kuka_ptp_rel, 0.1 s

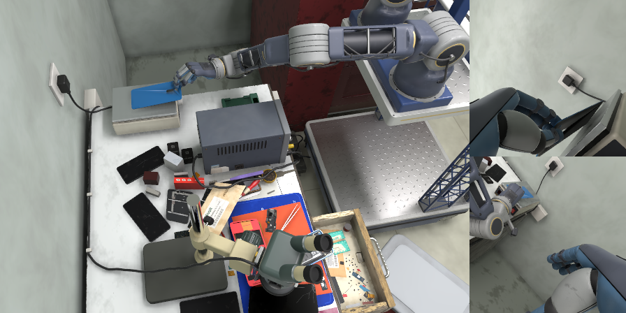R joints 22 0 4 134 47 15 -61, 586 -215 1024, 0 0 -100, 100 0 0, 81, tips 13 -10 103, 18 89 104, 3 90 105, -11 90 102. L joints 3 80 41 82 14 -90 -44, 901 -12 866, 82 28 -51, -48 -16 -86, 0, tips 12 -35 104, 20 -45 104, 4 -45 105, -9 -36 47. Torso joints 509. Camera 885 840 1759, -10 -53 -84, -98 18 0

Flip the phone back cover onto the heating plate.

R: PTP_REL {A1 0.04, A2 -0.28, A3 -0.06, A4 0.08, A5 -0.40, A6 0.20, A7 0.35}
L: SET_index({index_x -0.2, index_y -1.4, index_z 0.1})
L: SET_middle({middle_x -0.2, middle_y 0.9, middle_z -0.1})
